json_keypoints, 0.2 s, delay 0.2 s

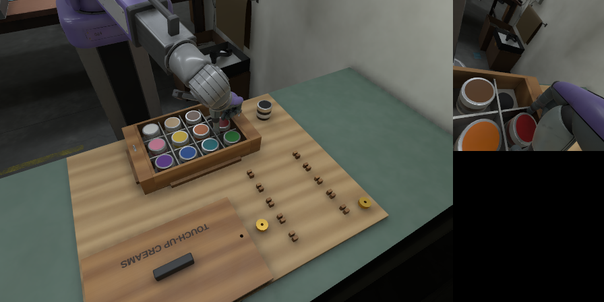R 519 194 868, 0 0 -100, -70 72 0, 32, tips 15 11 122, 15 81 123, 6 36 87, -8 31 78, -18 32 70. Base. Camera 1028 -50 1384, -59 30 -75, 46 89 0
{"arm": {"points": [519.4, 194.1, 988.3, 537.5, 175.4, 868.3, 501.3, 212.5, 868.3], "thumb": [15.1, 11.5, 121.5], "index": [15.3, 80.7, 123.1], "middle": [6.1, 35.9, 86.6], "ring": [-8.5, 31.4, 78.3], "little": [-18.4, 32.1, 70.2]}, "base": [0.0, 0.0, 0.000]}

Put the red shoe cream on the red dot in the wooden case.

{"arm": {"points": [519.0, 199.5, 1014.3, 540.1, 177.6, 894.3, 497.7, 221.2, 894.3], "thumb": [15.0, 6.0, 121.6], "index": [15.2, 85.8, 122.2], "middle": [6.1, 35.6, 86.3], "ring": [-8.5, 31.1, 77.7], "little": [-17.9, 31.6, 70.0]}, "base": [-0.1, 0.0, 0.000]}
